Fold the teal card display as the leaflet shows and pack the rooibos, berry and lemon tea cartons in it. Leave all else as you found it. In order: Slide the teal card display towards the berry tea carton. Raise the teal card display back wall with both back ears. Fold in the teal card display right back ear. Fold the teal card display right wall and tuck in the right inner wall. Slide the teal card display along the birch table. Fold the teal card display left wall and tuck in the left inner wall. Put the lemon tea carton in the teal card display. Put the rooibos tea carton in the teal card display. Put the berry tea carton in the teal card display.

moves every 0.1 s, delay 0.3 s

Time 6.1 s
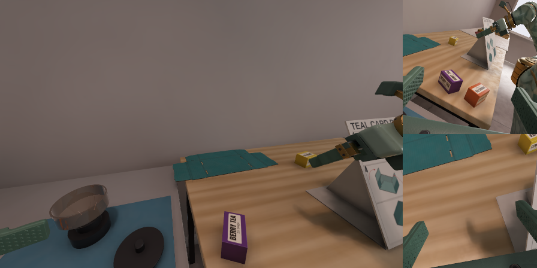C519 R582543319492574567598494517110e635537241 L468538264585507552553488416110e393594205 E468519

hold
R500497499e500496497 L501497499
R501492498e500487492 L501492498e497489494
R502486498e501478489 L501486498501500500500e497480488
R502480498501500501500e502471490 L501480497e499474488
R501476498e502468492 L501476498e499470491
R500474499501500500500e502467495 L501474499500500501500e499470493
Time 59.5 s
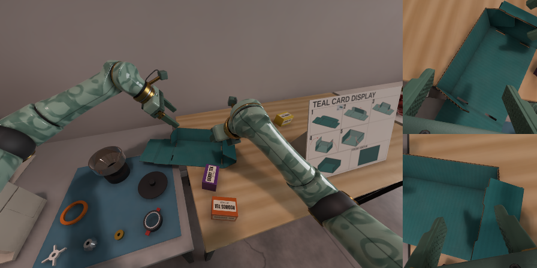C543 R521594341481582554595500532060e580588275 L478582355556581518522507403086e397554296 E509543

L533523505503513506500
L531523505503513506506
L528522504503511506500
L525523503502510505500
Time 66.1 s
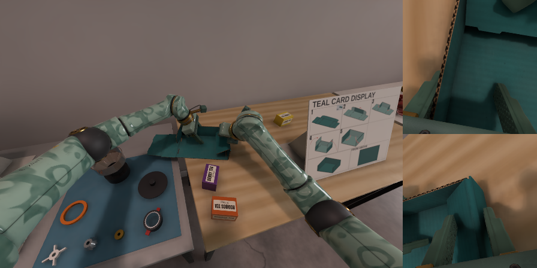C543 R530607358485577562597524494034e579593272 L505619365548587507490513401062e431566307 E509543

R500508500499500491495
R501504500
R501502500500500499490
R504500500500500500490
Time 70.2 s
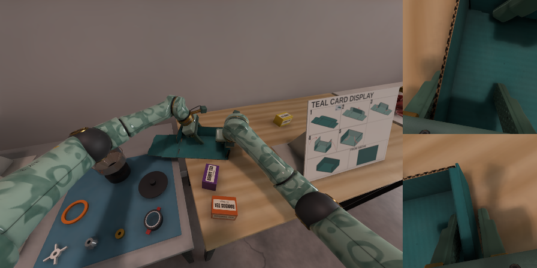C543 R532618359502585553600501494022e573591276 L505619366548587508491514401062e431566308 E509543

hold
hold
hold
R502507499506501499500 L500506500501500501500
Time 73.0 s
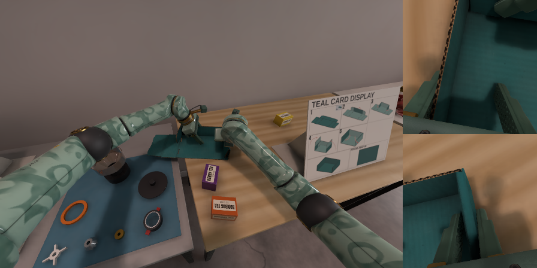C543 R531615359504581559600500493018e573591275 L505619365548588507491513401062e431566307 E509543

R502499500500500499504
R503499501500500497500
R504500501500501496504
R504501501500501495500
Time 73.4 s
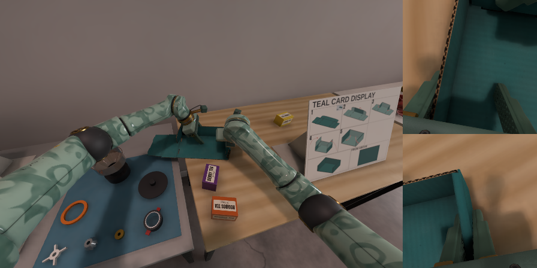C543 R532614359503581558600500494011e575591274 L505619365548588507490513401062e431566307 E509543

R504501501500500495500
hold
hold
R503505501
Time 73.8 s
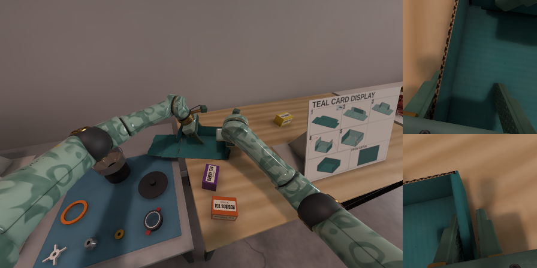C543 R533614359508581559600494494018e574591275 L505619365548588507490513401062e431566307 E509543

R503508501
R504511501
R504513501
R504514501
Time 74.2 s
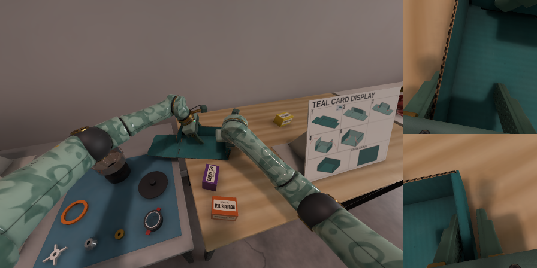C543 R533615359509580559600494494018e574591275 L505619365548587507491513401062e432566307 E509543

R504515501
R504517502
R504518502
R505518503
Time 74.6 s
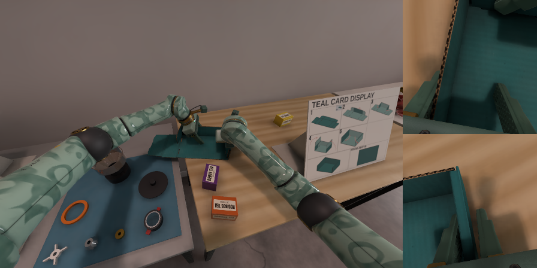C543 R533616359508581557600494494018e574591275 L505619366548587507491513401062e432566308 E509543

R505518503
hold
hold
hold
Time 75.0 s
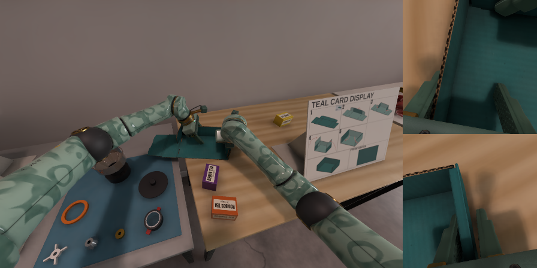C543 R533617359508583555600494494018e574591276 L505619366548587507491513401062e432566308 E509543

R502513504506501500504
R500507504507501502516
R498497504507501504500
R496488503507501504512
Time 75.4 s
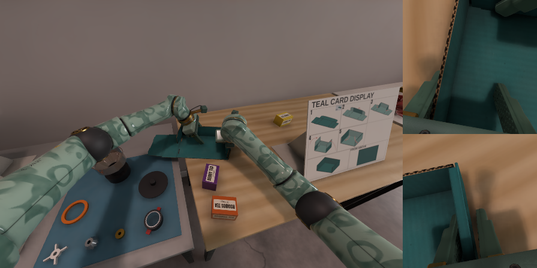C543 R533617359508584554600494494017e573591276 L505619366548587507491513401062e432566308 E509543

R493483502
R494484501
R496490501
hold
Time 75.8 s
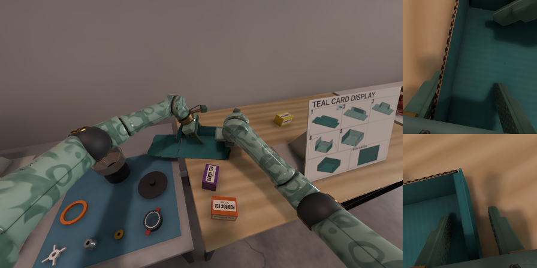C543 R532613359504582557600499493045e574591275 L505619365548588507490513401062e431566307 E509543

hold
hold
R499484495499496500500 L500501505502500500525
R497469488497492500507 L499492509502500500538
R490471483496489500500 L500479509
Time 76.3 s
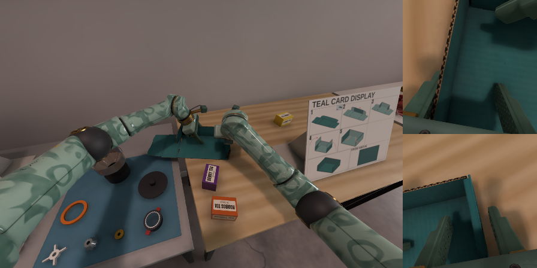C543 R530610359505581559600500493045e573590276 L505619365548588507490513401062e431566307 E509543

R482479478496486499508e493499501 L500469505501499500510
R477485475495484499500 L498464503
R476490475495484499500 L496463502
R485496485497490499500 L489465497499498498500
